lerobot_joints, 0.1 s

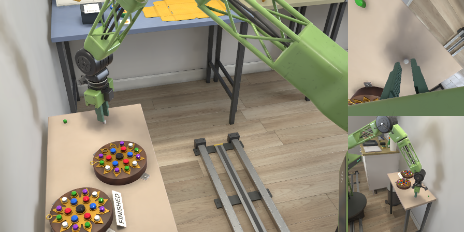R joints 12 57 88 0 35 -11, 945 -182 22, -1 0 -100, -2 -100 0, 24. Torso joints 696. Camera 370 680 839, 27 -73 -63, -94 -34 0
{"j1.pos": 11.6, "j2.pos": 56.9, "j3.pos": 88.1, "j4.pos": 0.2, "j5.pos": 35.4, "j6.pos": -10.8, "grip.pos": 23, "t1.pos": 695.7}

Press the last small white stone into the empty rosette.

{"j1.pos": 11.7, "j2.pos": 56.9, "j3.pos": 88.2, "j4.pos": 0.1, "j5.pos": 35.2, "j6.pos": -10.7, "grip.pos": 23, "t1.pos": 695.6}
